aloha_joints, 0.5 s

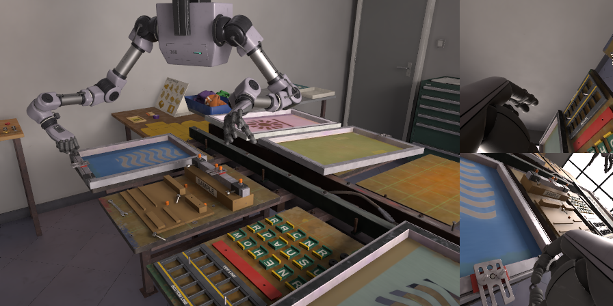R joints 18 31 76 67 -103 -97, 434 -395 99, -1 1 -100, -11 99 1, 0, tips 15 35 108, 21 54 110, 5 45 64, -12 42 57, -28 40 52. L joints -24 35 132 -11 -51 4, 427 413 282, 42 53 -74, -90 36 -26, 96, tips 15 12 123, 26 -105 124, 5 -106 125, -16 -106 122, -40 -102 103. Torso joints 707. Base. Camera 1434 855 668, -84 -40 -36, -43 90 0
[-0.417, 0.611, 2.306, -0.184, -0.898, 0.066, 1.00, 0.015, 0.012, 0.123, 0.026, -0.105, 0.124, 0.005, -0.106, 0.125, -0.016, -0.106, 0.122, -0.040, -0.102, 0.103, 0.306, 0.535, 1.332, 1.168, -1.795, -1.686, 0.00, 0.015, 0.035, 0.108, 0.021, 0.054, 0.110, 0.005, 0.045, 0.064, -0.012, 0.042, 0.057, -0.028, 0.040, 0.052, 0.707, 0.000, 0.000, 0.000]

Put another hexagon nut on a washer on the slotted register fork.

[-0.417, 0.612, 2.306, -0.184, -0.898, 0.066, 1.00, 0.015, 0.012, 0.123, 0.026, -0.105, 0.124, 0.005, -0.106, 0.125, -0.016, -0.106, 0.122, -0.040, -0.102, 0.103, -0.036, 0.725, 1.614, 1.375, -1.197, -1.037, 0.00, 0.016, 0.038, 0.107, 0.022, 0.051, 0.108, 0.005, 0.045, 0.065, -0.012, 0.042, 0.057, -0.027, 0.039, 0.052, 0.707, 0.000, 0.000, 0.000]
